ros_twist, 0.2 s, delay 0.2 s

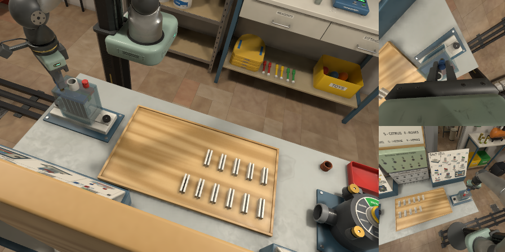R -37 -479 191, 0 0 -100, -86 51 0, 18. Base. Camera 421 -898 757, -6 59 -81, 95 28 13

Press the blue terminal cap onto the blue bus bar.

twist: {linear: {x: 0.000, y: 0.001, z: -0.020}, angular: {x: 0.00, y: 0.00, z: 0.00}}
gripper: {position: 0.000}
cmd_vel: {linear: {x: 0.000, y: 0.000}, angular: {z: 0.00}}
